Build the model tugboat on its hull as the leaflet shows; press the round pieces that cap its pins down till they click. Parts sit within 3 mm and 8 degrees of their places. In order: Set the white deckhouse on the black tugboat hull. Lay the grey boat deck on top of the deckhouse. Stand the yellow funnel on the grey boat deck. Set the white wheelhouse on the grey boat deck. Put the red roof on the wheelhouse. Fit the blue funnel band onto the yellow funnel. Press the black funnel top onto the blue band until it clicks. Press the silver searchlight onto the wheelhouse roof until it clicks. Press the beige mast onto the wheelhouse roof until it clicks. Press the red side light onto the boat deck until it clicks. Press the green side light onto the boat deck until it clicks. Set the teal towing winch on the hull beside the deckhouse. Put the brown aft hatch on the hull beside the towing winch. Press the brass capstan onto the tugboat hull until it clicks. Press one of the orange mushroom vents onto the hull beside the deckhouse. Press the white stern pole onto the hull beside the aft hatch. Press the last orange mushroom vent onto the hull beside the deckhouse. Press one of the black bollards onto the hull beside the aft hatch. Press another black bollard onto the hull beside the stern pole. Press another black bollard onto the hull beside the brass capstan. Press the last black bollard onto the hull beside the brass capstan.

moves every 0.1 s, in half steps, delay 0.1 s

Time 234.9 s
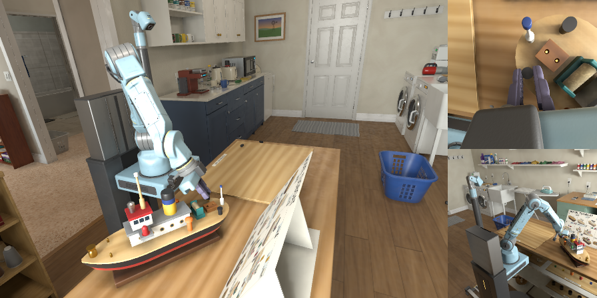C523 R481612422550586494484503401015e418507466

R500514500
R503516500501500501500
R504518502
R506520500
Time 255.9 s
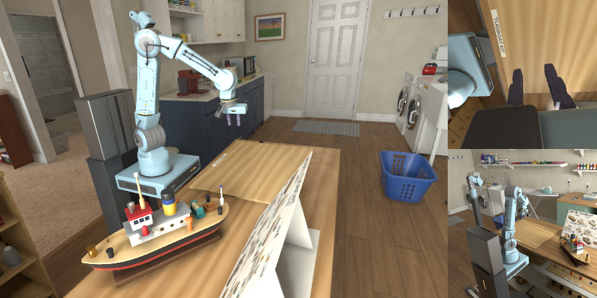C523 R504586523504598519596501473031e430494510

R548540591494470500500
R549540588494472500500
R547542589493472498500
R549544588493472498500
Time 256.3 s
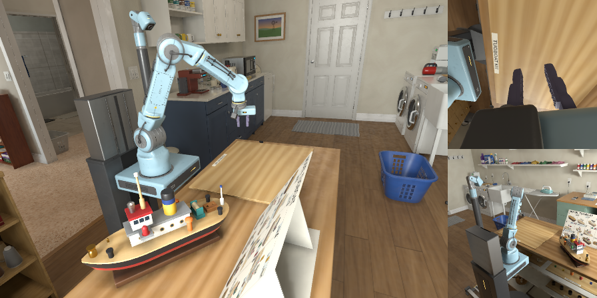C523 R515595543500599514600501495031e450501507

R549546588493472498500
R547548586493472498500
R546548585493472498500
R547550584493472498500
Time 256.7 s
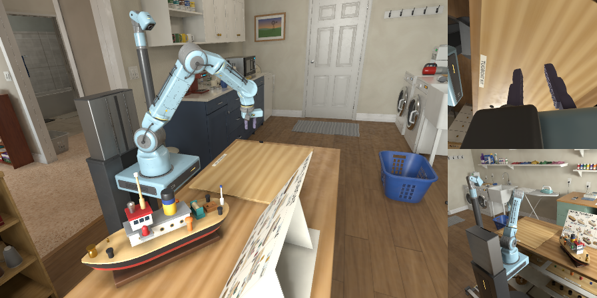C523 R526606562498600509599501517031e469511514

R547554584493472495500
R545554581493472495500
R541554576495474497500
R539552567496478498500
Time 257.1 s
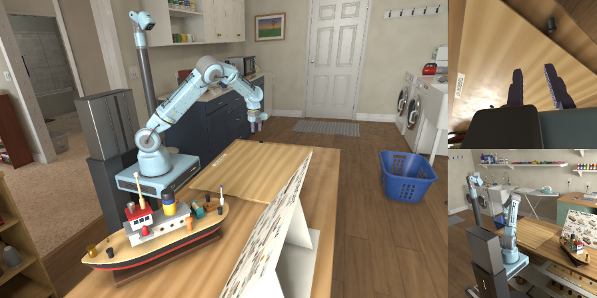C523 R537619582498600502592500540031e487528531

R532546554497482497500
R525542540497486497500
R516534524497492497500
R506524510
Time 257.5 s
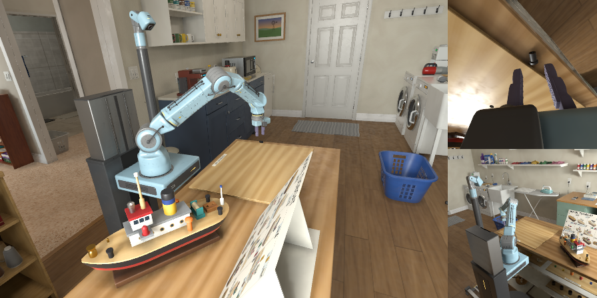C523 R542628591500600500587500549031e492537538

R501514501
hold
hold
hold
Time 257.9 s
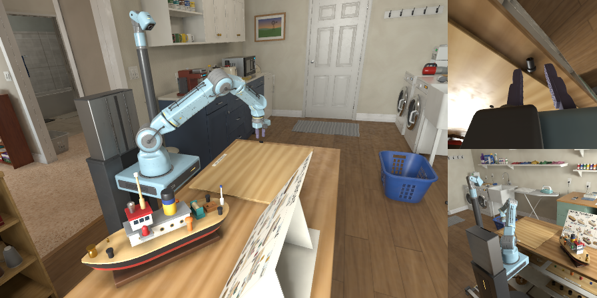C523 R543630592500600500587500549031e494539540

hold
R503508500501500501491
R504516502
R506528500500498500500
R504532502
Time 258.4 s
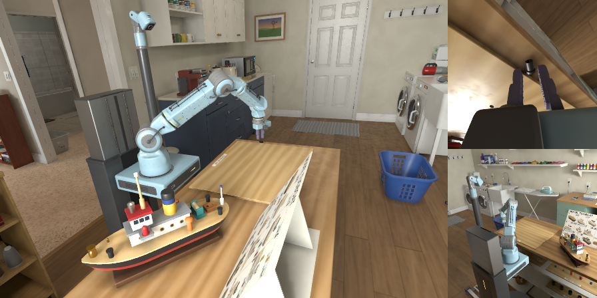C523 R544632592500600500587500549022e495541540

R504528502500500500500
R503516503
R501508501
hold
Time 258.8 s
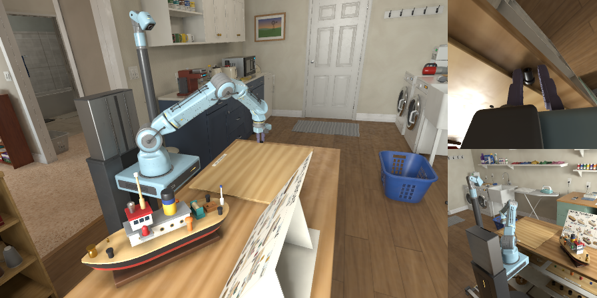C523 R544637592500600500587500550022e496544541

hold
R499500499500500500478
hold
hold
